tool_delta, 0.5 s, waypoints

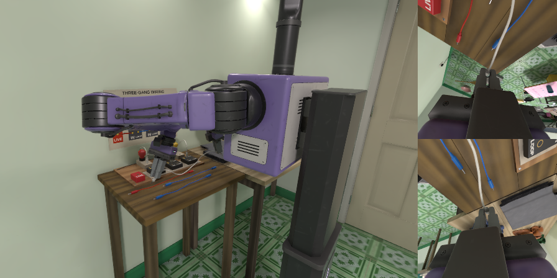R 62 380 1079, 24 94 25, -49 -10 86, 10. L -193 384 782, -26 93 -26, 91 15 -39, 10. Base. Camera 498, 1 29 96, 100 -3 0

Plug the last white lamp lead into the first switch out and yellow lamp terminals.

R556643454507554536490 L593405440490551451490 B500500500
